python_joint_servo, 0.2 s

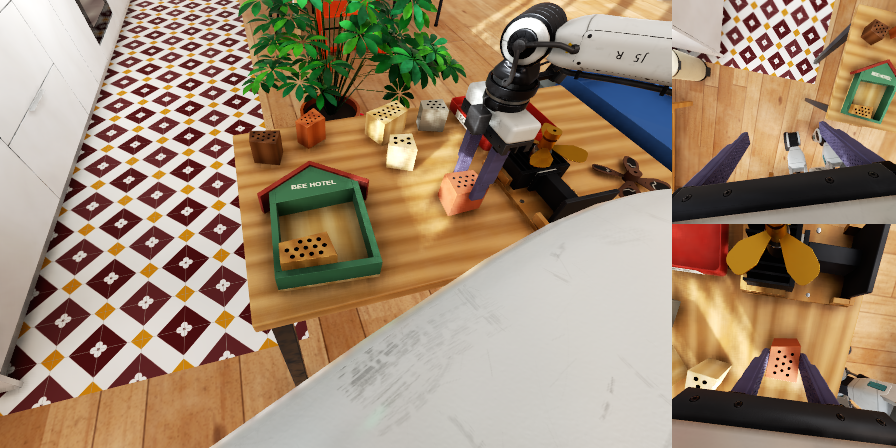R joints 101 90 -110 103 -92 82 124, 363 -501 825, 0 1 -100, -94 35 1, 54. L joints 127 30 -100 83 -60 103 -127, 462 158 1112, 0 0 -100, 0 -100 0, 128. Torso joints 306. Base. Head -34 52. Camera 133 -43 1268, 51 -34 -79, -56 -83 0
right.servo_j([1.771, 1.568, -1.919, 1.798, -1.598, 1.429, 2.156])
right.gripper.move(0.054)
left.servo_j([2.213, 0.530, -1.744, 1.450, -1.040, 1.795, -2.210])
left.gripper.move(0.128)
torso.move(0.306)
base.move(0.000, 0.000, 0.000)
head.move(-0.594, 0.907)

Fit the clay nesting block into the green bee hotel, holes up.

right.servo_j([1.821, 1.567, -1.834, 1.830, -1.567, 1.561, 2.083])
right.gripper.move(0.044)
left.servo_j([2.213, 0.532, -1.744, 1.452, -1.040, 1.794, -2.210])
